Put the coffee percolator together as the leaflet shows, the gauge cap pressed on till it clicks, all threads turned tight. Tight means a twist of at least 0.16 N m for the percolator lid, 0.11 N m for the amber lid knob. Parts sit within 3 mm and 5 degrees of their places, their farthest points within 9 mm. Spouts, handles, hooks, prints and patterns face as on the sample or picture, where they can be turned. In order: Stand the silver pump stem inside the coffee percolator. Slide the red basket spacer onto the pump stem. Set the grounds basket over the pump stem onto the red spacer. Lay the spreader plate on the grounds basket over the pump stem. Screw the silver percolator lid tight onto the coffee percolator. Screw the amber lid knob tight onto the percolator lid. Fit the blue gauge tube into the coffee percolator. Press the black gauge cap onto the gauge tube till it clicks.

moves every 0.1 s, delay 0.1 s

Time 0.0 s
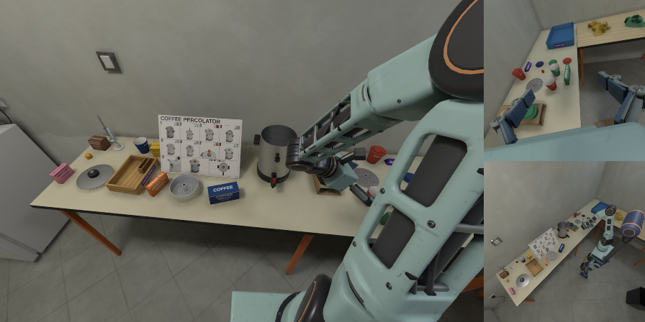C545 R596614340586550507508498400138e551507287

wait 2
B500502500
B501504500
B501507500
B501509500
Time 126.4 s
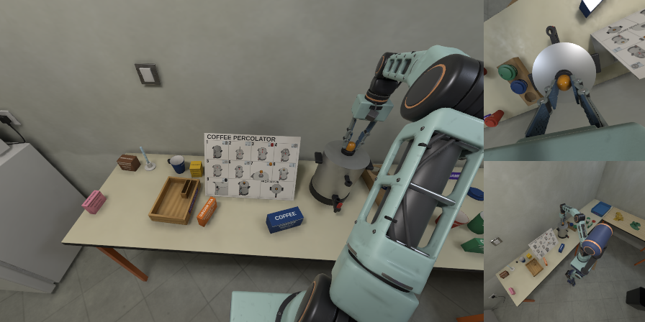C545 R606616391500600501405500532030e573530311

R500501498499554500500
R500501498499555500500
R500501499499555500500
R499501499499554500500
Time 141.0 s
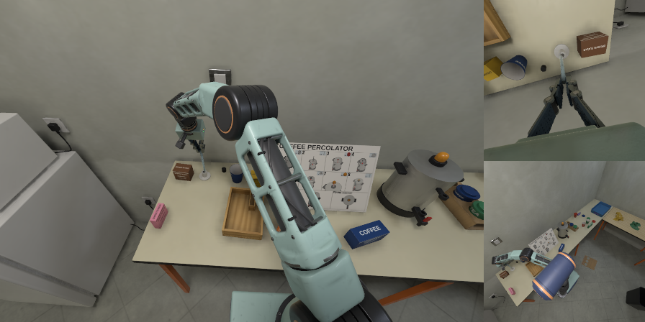C545 R453640414503594534400500509009e501543324

R535466484500509500500
R539466483499509500500
R539467482499510500500
R539468482499510499500
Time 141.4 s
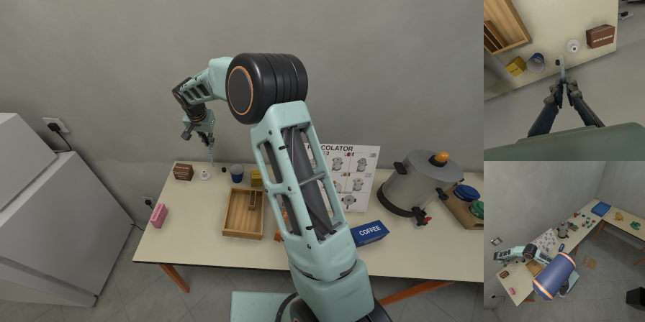C545 R468625407507594534402499521009e509528315

R539470482499509499500
R539473483499508499500e521478478
R540476482499509499500
R543477482499509500500
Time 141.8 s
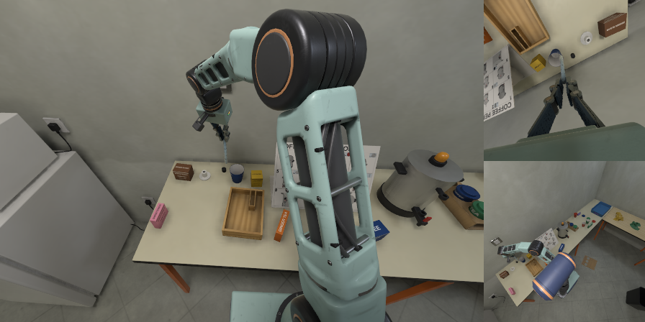C545 R485612399511594533406500534009e518516305

R543480482500509500500
R545483482500509500500
R547487482499509499500
R549489481499509499500
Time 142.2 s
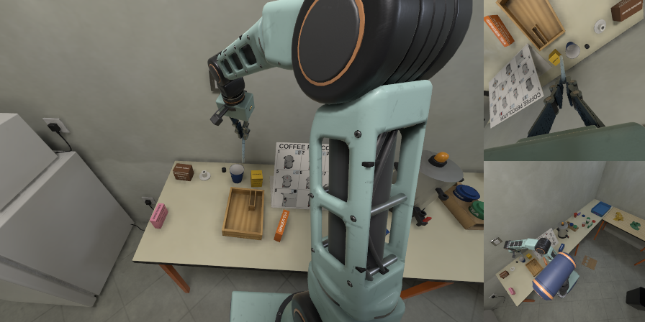C545 R504603391515594531411499546009e525508293

R547492481499509500500
R548495482499509500500
R549497483500509499500
R550499482500509499500
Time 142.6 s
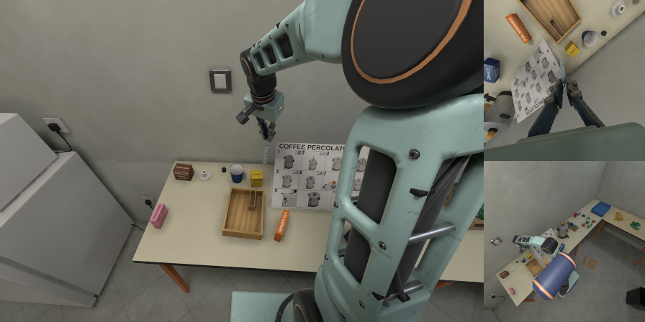C545 R525600382519594528418499558009e530504282

R551500481500509500500
R550500483499509500500
R552500484499509499500
R551500486500509499500
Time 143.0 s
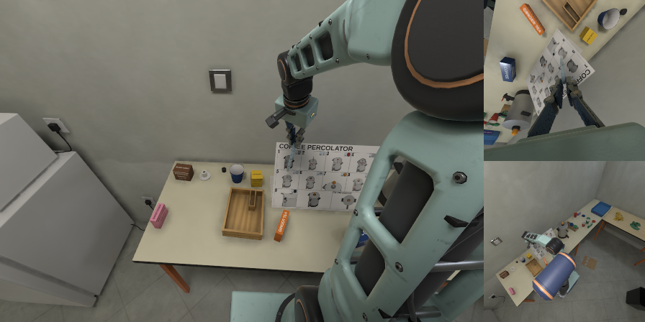C545 R547599374523594526427499568009e534502275

R551499487500509500500
R552499487500510500500
R552499488500510499500
R552498488500509499500
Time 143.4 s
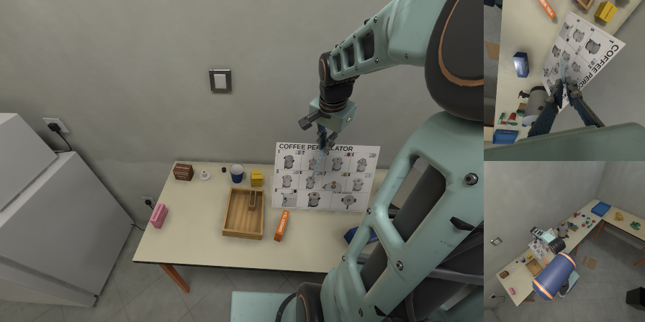C545 R570599368526594522437499578009e537501272

R553498489500509499500
R552498490500509499500
R552498490499509500500
R553497491500509500500
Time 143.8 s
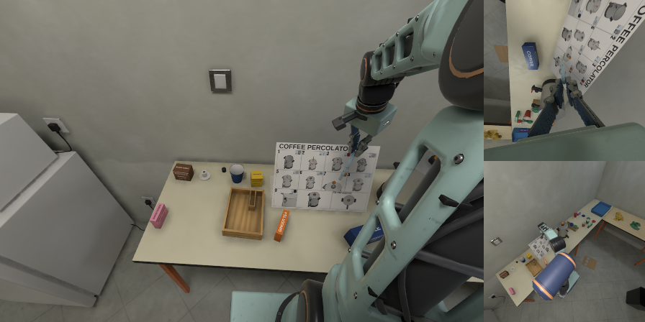C545 R593598362529594518449500586009e540502275

R554497492500509499500
R554497493500509499500
R552497493500509499500
R553497493500509499500
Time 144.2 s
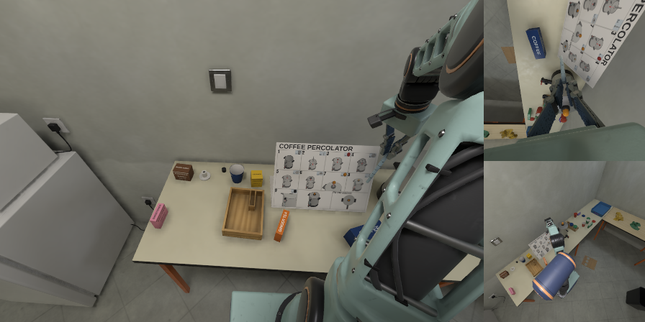C545 R617597359531594513461500592009e547505281

R554496493501509499500
R554496493501509499500
R553497493500509499500
R552497494500509500500
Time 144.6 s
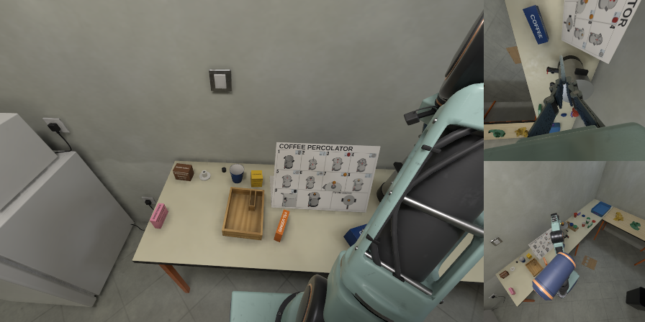C545 R640595355533594509474500597009e556510289

R553497494500509499500
R552497493500509499500
R550498494501509499500
R546499495501508499500
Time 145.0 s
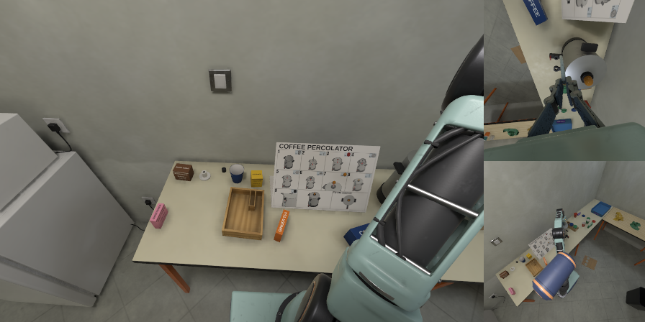C545 R663594352533594504488500599009e570519298

R531504496500504499500
R516507498500501499500
R506506500
R501503500
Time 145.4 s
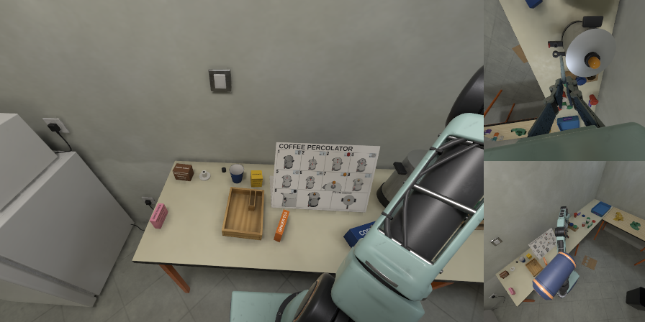C545 R678596350534594502495500600009e580528301

R500501500
R500500500
hold
hold
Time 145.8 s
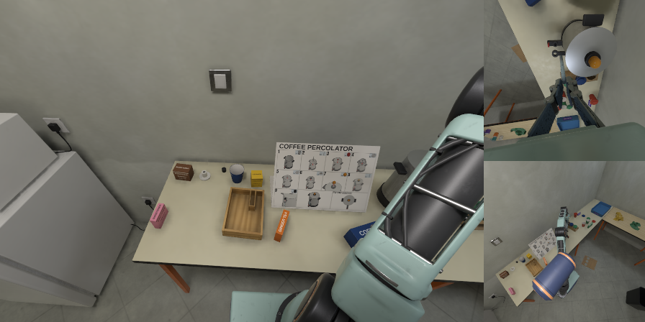C545 R678596350534594502495500600009e581528301

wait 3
R499501499
R498501497
R498501495
R498501495
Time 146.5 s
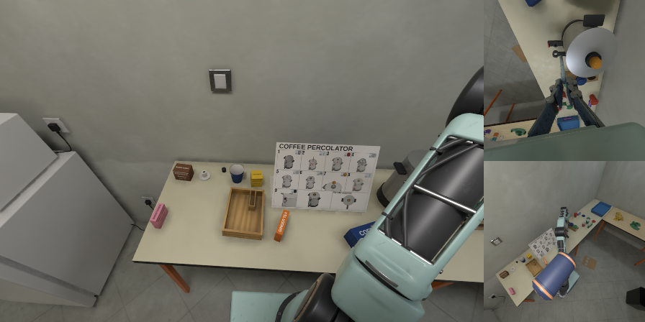C545 R678597349534594502495500600009e580528301

R498502495
R498501496
R498501495
R498501495
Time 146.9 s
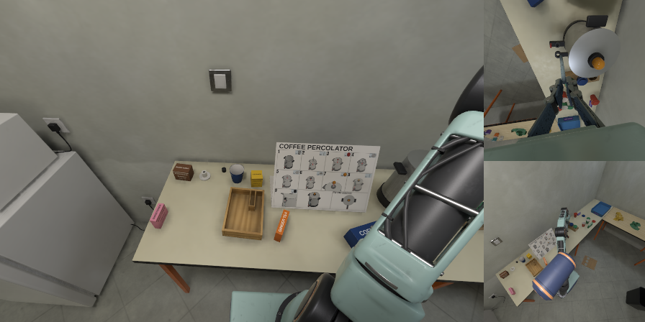C545 R677597347534594502495500600009e579526300

R498502496
R499503497
R500504498
R500505499
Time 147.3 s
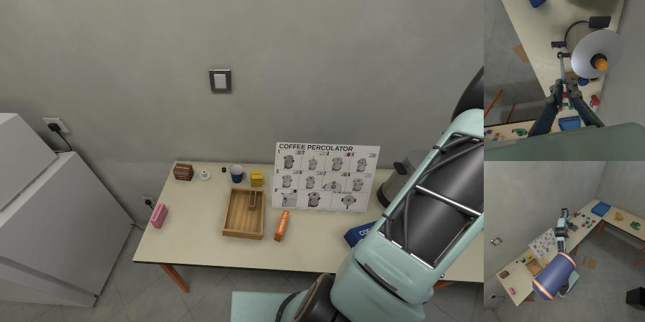C545 R676598346534594502495500600009e578524299

R500506500
R500506501e503501498
R500505500
R500506500
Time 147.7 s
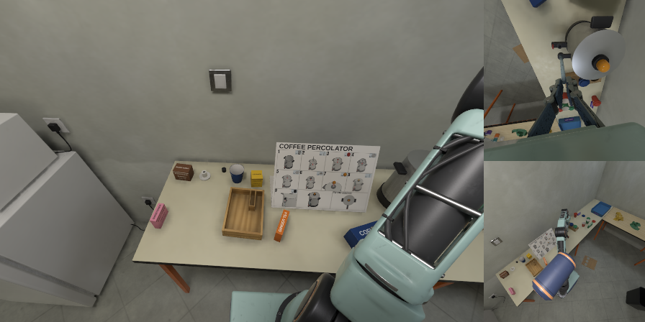C545 R676600345535594502495500600009e578525299

R500507500
R500509501
R500508500
R500506500
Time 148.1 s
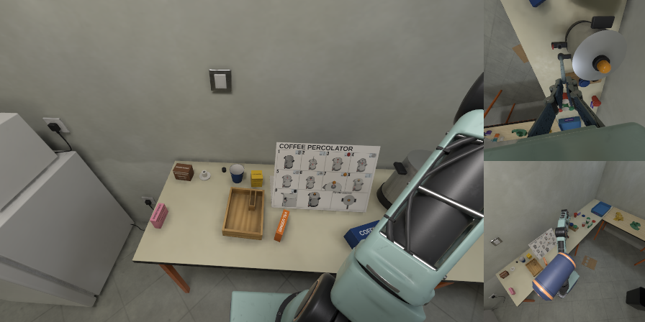C545 R676602346535594502495500600009e579525299

hold
hold
R500516500
R500528500
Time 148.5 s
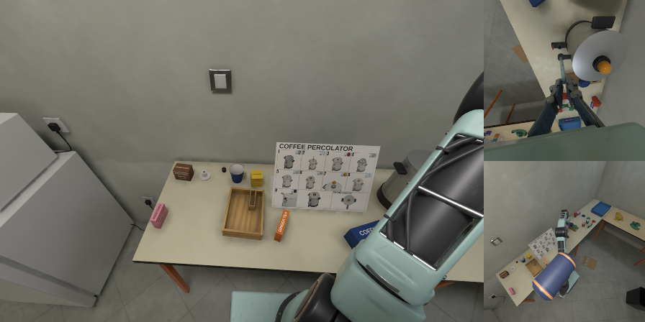C545 R676603345535594502495500600009e578525299

R500536501
R499538501
R499536500
R499532500
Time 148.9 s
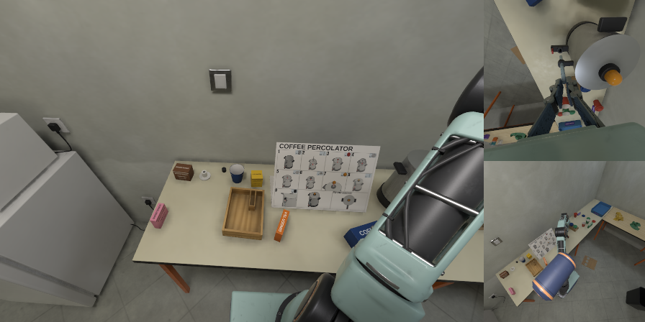C545 R677616346535594502495500600009e580527301

R499524500
R499516500
R499509500
R499507500
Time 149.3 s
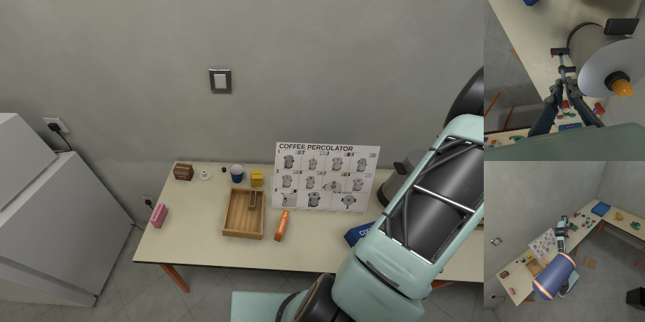C545 R677623346535594502495500600009e581529302

hold
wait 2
R499505500
R499507500
R499509500
